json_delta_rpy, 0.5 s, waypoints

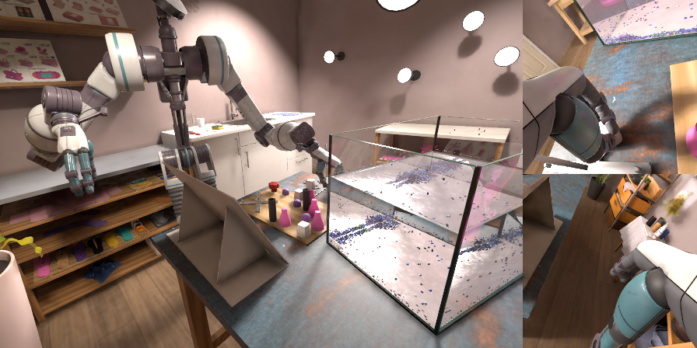R 449 -361 251, 0 0 -100, 100 0 0, 119, tips 21 -14 152, 30 130 154, 6 130 155. L 542 484 50, 1 0 -100, -71 -70 -1, 9, tips 15 -43 151, 30 -56 147, 5 -88 157. Camera 1261 -201 470, -84 42 -34, 47 88 -7

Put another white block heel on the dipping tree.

{"right": {"position": {"x": -2.2, "y": -2.2, "z": 0.3}, "rotation": {"roll": 0.0, "pitch": -0.1, "yaw": 0.0}, "thumb": {"thumb_x": -0.1, "thumb_y": 0.1, "thumb_z": 0.0}, "index": {"index_x": 0.0, "index_y": -0.1, "index_z": 0.0}}, "left": {"position": {"x": -2.0, "y": -1.4, "z": 5.0}, "rotation": {"roll": -0.2, "pitch": 0.2, "yaw": 0.1}, "grip": 0.00, "thumb": {"thumb_x": 6.3, "thumb_y": -21.1, "thumb_z": -7.0}, "index": {"index_x": -0.4, "index_y": -6.2, "index_z": 2.8}, "middle": {"middle_x": 0.8, "middle_y": 23.9, "middle_z": -9.4}}}
